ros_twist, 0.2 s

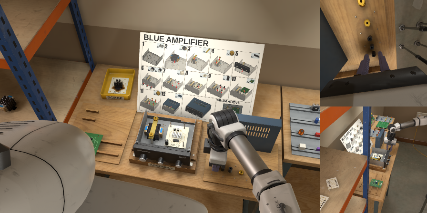R 604 -216 42, 0 0 -100, -100 -1 0, 26. Base. Camera 75 -190 961, 61 17 -77, 21 -98 -4

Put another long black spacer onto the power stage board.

twist: {linear: {x: 0.001, y: -0.001, z: -0.030}, angular: {x: 0.00, y: 0.00, z: 0.00}}
gripper: {position: 0.026}
cmd_vel: {linear: {x: 0.000, y: 0.000}, angular: {z: 0.00}}
